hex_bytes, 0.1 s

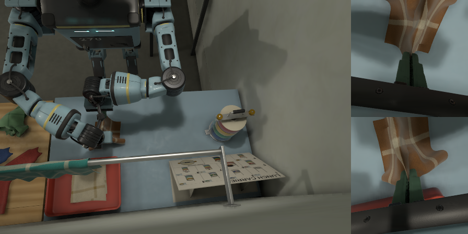R -227 1003 269, 0 98 21, 100 -1 6, 3. L -236 991 381, 1 99 -14, -100 0 -8, 2. Base. Camera 1106, 9 93 36, 99 -10 0

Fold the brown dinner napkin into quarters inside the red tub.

83B7F076B7F5814834FFF8067F87608027E9845FE1800800800
